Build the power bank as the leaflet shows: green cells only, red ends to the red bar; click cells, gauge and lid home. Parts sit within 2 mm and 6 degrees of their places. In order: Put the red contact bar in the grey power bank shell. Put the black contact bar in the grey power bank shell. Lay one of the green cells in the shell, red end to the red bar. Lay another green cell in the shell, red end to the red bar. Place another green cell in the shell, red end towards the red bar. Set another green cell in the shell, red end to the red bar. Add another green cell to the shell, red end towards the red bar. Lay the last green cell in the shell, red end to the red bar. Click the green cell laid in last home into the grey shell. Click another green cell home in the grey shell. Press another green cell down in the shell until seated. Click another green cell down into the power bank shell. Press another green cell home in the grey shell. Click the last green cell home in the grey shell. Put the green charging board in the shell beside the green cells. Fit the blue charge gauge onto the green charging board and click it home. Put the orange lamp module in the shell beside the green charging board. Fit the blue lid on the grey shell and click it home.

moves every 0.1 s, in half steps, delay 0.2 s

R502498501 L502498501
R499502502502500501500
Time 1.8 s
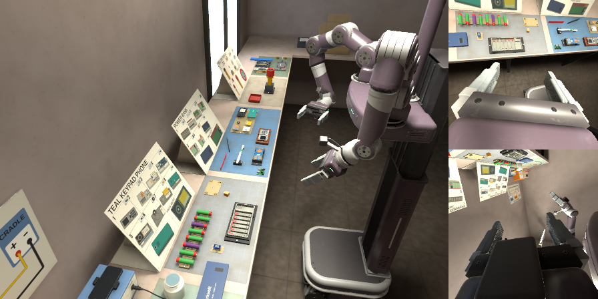C534 R592692591441508420580500441094e609624660 L567680475444574538550493586094e606569462

R490512514513502500500
R475530534532504499500
R458546560552504499500
R443554595572506497500
R432550632588510494500
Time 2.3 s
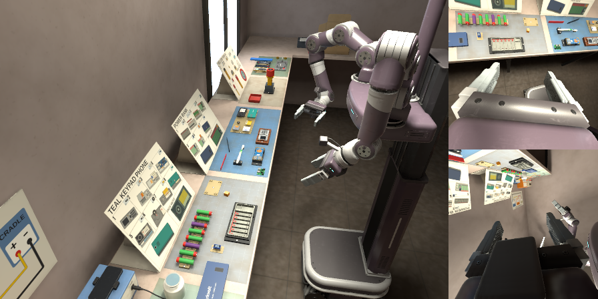C534 R588696596439520423579510440094e608621660 L567680475444574538550493586094e606569462

R428532666597514490500
R434500693601518485500
R449460706597524478500
R468418699588528473500
R489382677574534471500
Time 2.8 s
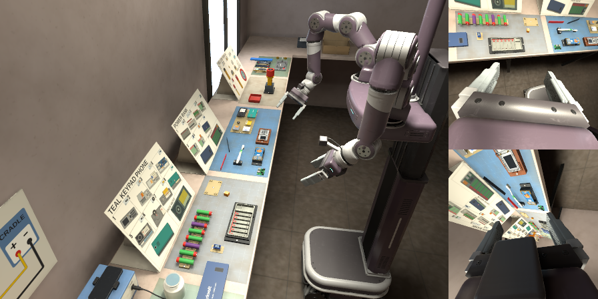C534 R569702643439576478577549459094e608589653 L567680475444574538550493586094e606569462

R513360634555536471500
R528356584535536473500e557394417
R534362538517532478500
R534378500503524484500e565428424
R530396478493518489500e565448432
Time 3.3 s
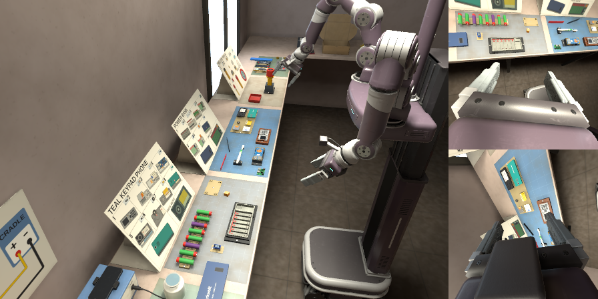C534 R571671673460587527577548459094e619563637 L567680475444574538550493586094e606569462

R521416465487512494500
R515438465488506498500
R508462473490502499500
R505482485
hold
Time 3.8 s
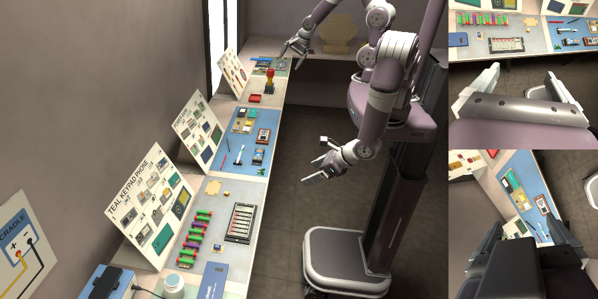C534 R577648665469592525574540447094e635548619 L567680475444574539550493586094e606569462

hold
hold
hold
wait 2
R504498501
hold
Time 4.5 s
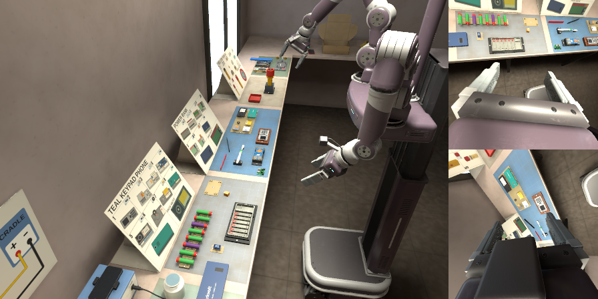C534 R577647665469592524575539446094e636547619 L567680475444574538550493586094e606569462

hold
hold
L506492529499516491500
L512486556494532479500
L516480570485546468500
L517476568472554462500
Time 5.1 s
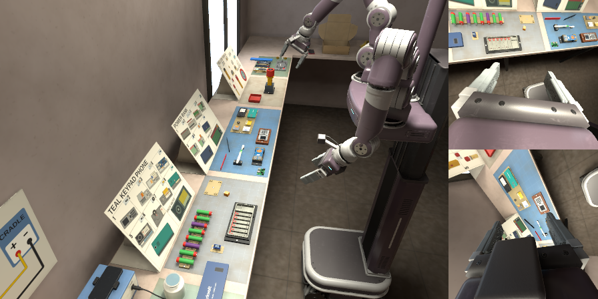C534 R577647664469592524575539446094e636547619 L568679480454578543559491580094e603566467

L504470549457554470500
L483462528447550483500
L456446520441544501500
L433434521444538518500
L420426536455534530500
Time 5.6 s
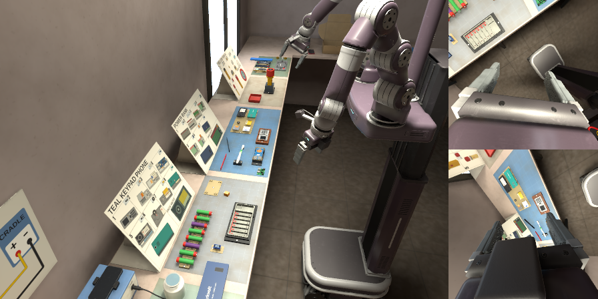C534 R577647665469592524575539446094e636547619 L564669492487598518587503548094e601551494

L419422546466530536500
L438438544480522531500
L460456534489514522500
R503498499 L485478516497506510500
hold
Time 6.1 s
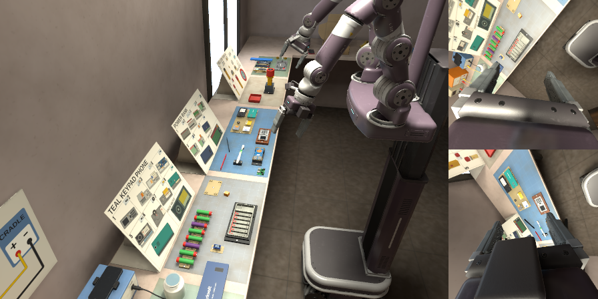C534 R577647665469592524575539446094e636547619 L547653502464593497591536523094e610545508

L503500499
hold
hold
hold
hold
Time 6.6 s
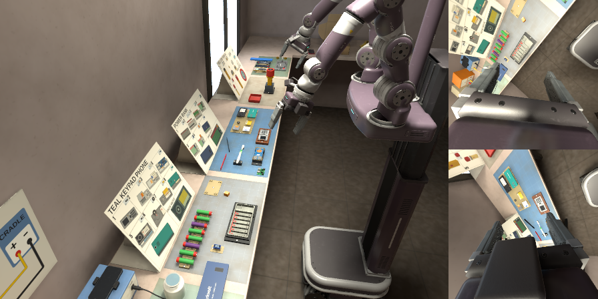C534 R577647665469592524575539446094e636547619 L545652503462592497590538521094e611545509

L505500497
hold
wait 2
B502500497
B508500487
L500498500 B517501473
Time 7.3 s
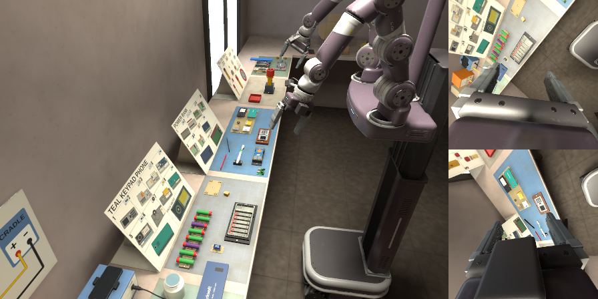C534 R577647665469592524575539446094e636547619 L546652503462592497590538521094e611545509

B526501459
B533501447
B539500438
B544500430
B546500427
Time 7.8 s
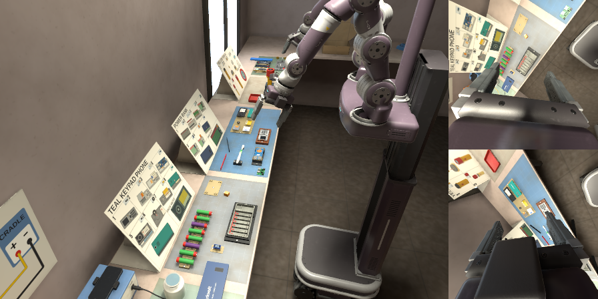C534 R581647677473592528566539437094e633547623 L528652521462592502592538508094e596545516

B548500424
B546500427
B544500430
B538500438
B532501447
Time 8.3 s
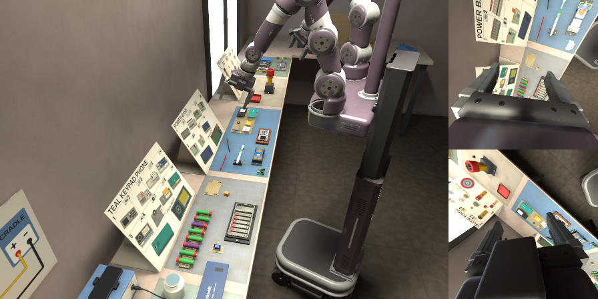C534 R594647703482592535545539420094e628547636 L497652569464592513591538481094e559545546

B525501460
B517501473
B508500488
hold
hold
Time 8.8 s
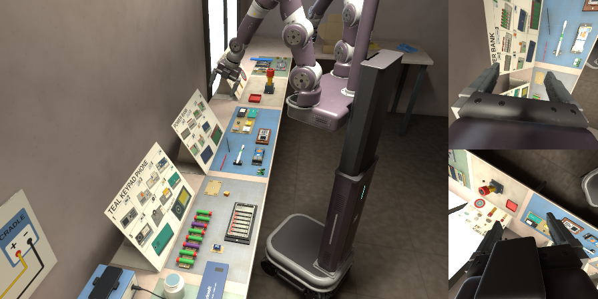C534 R602647712487592537534539414094e628547641 L489652593466592518587538469094e548544562

hold
hold
hold
hold
R503504499e500506500 L501504498e500506500
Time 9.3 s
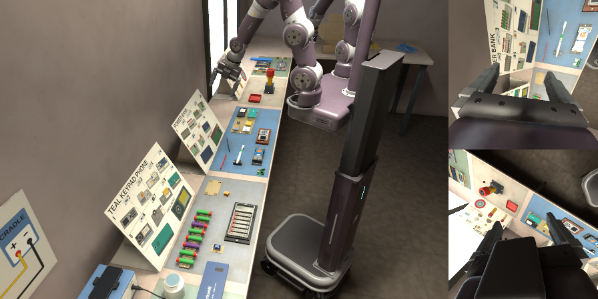C534 R602647712487592537534539415094e627547641 L489652592466592518587538469094e547545562

R503512497e500514500 L503512497e500514500
R503522497e501524498 L503522497e503524499
R501530498e501532498 L503530497e503532499
R501538498e500540500 L501538498e500540500
R501544498e499542502 L500544500e497544501
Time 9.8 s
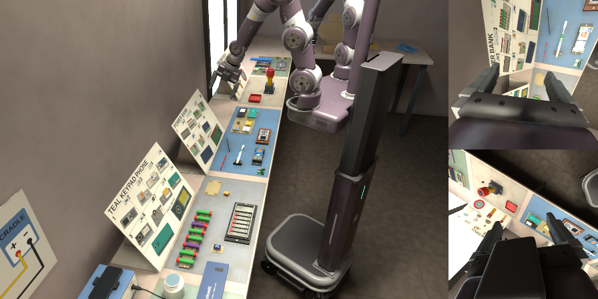C534 R603652712487592537534539415094e627552642 L489657592466592518587538469094e547549562

R503552499e498546506 L503552499e492548504
R503548499e499546504 L503548499e495544503
R503542499e500544500 L503542499e497542501
R501538498e500540500 L501538498e500540500
R501538496e500540500 L501540496e500540500
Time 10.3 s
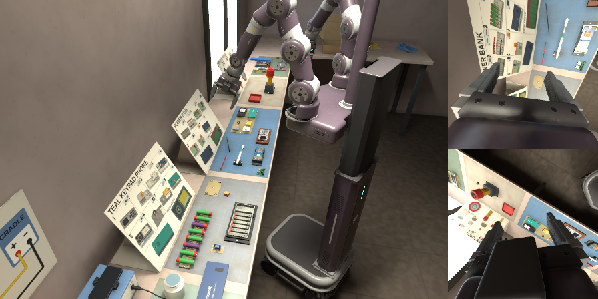C534 R602664712487592537534539415094e627562642 L489669592466592518587538469094e546559562

R501542496e500542500 L501542498e500542500
R503538499e501542498 L501538498e503542499
R503540499e500544500 L501540498e503542499
R501542498e500544500 L503542499e500544500
R501540498e500542500 L503540499e500542500
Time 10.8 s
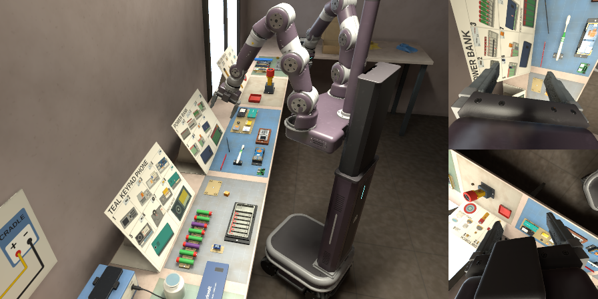C534 R603676712487592537534539415094e627575642 L489681592466592518587538469094e546572562

R501538498e500540500 L501538498e503540499
R503540499e500542500 L501540498e500542500
R503540499e500542500 L503540499e500542500
R501540498e500542500 L503540499e500542500
R501540498e500542500 L501538498e500542500
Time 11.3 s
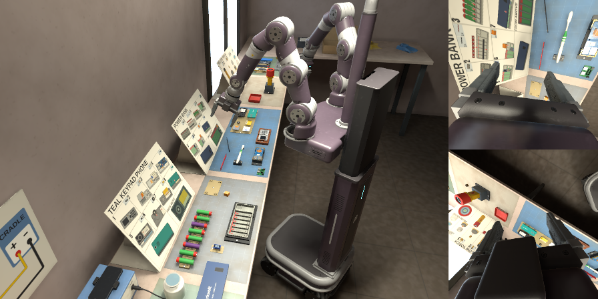C534 R603687712487592537534539415094e627587642 L489692592466592518587538469094e546584562

R501540498e500542500 L501542498e500542500
R503540499e500542500 L501542498e500542500
R503542499e500544500 L503542499e500542500
R501540498e500542500 L503538499e500542500
R501538498e500540500 L501536498e502540501
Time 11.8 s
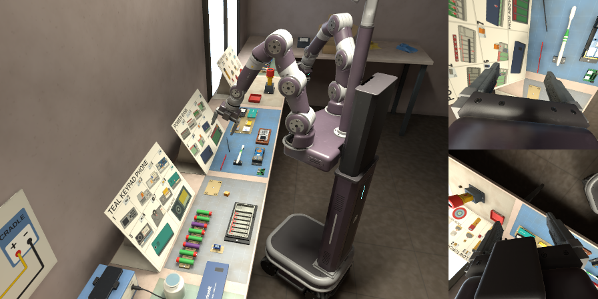C534 R603698712487592537534539415094e627596642 L489703592466592518587538469094e546593562

R501538498e500542500 L501540498e500542500
R503538499e501542498 L500540500e500542500
R503540499e500542500 L503540499e500542500
R501540498e500542500 L503540499e500542500
R501538498e500540500 L501538498e503540499
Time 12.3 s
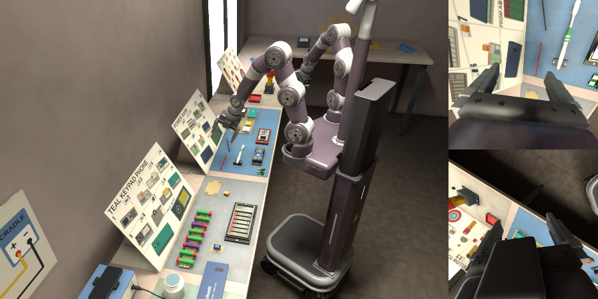C534 R603710712487592537534539415094e627609642 L489715592466592518587538469094e546606562

R501534498e501540496 L501534498e505540497
R503528499e502538492 L501526498e510536495
R503518499e502526494 L503518499e507526498
Re500512500 L503510499e502512501
R500502500
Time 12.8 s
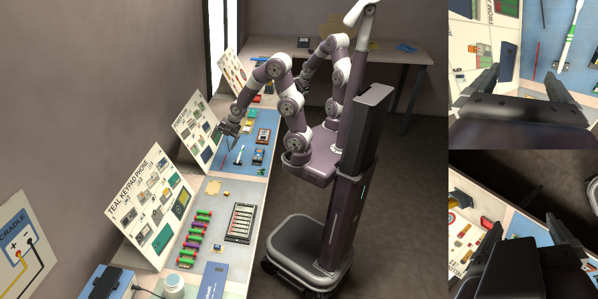C534 R603718712487592537534539415094e627618641 L489723592466592518587538469094e547615562

hold
R501500498
hold
hold
L521516494495496488460
L543538488491492474460
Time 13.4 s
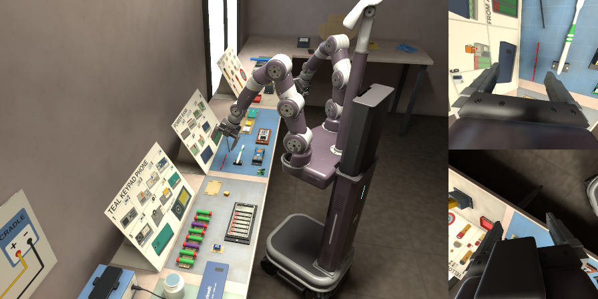C534 R602719712487592537534539415094e627619641 L489723592466592518587538469094e547616562

L561554485486488464460
L570560484481486459470
L562552483482488463500
L546538487487492475500
L525518493493496487500
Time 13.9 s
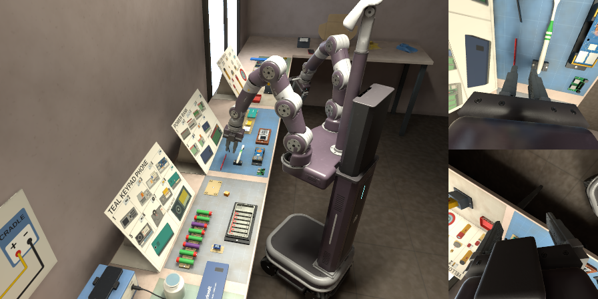C534 R602719712487592537534539415094e627619641 L502735589492600504596509475024e539621568

hold
hold
hold
hold
L501500498
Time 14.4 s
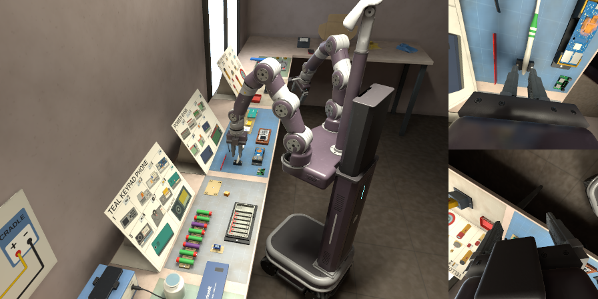C534 R602719712487592537534539415094e627619641 L507739588500600500597500477024e538622570

L487504500
L461512503
L437518506500498500500
L422524507
L433532507502498501500
L460540502
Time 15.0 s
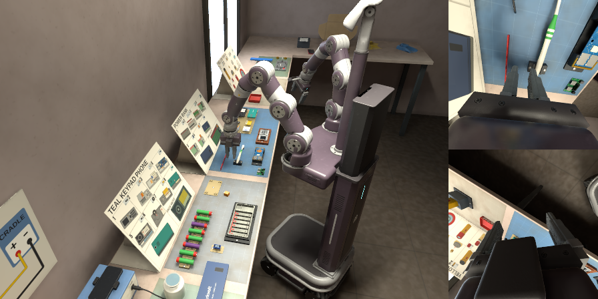C534 R602719712487592537534539415094e627619641 L495743589500600500598500478024e529628572

L484534499
L496516499
hold
hold
hold
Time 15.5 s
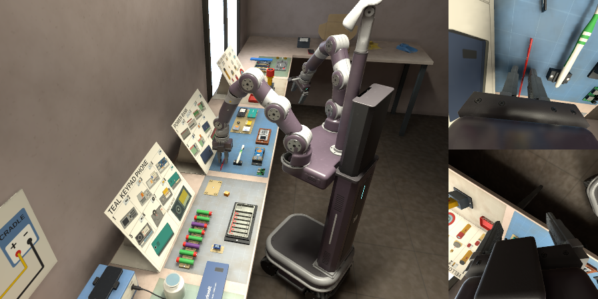C534 R602719712487592537534539415094e627619641 L489749590500600500598500479024e523633573

hold
L500498500
hold
L500498500
hold
hold
L503498499
L504496499498500499476
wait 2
